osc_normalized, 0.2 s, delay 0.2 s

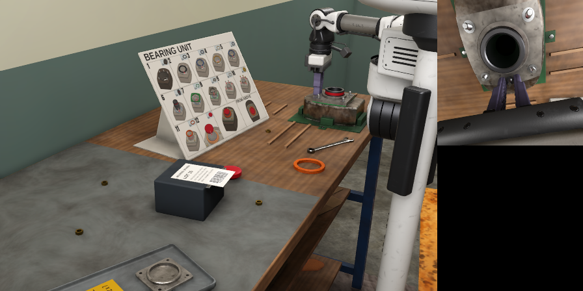R 731 -346 938, 0 -1 -100, -44 90 -1, 15. Base. Camera -245 845 1360, 72 -58 -38, -63 -78 0

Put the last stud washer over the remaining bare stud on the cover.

[0.000, 0.000, 0.000, 0.000, 0.000, 0.000, 0.46, 0.000, 0.000, 0.000]
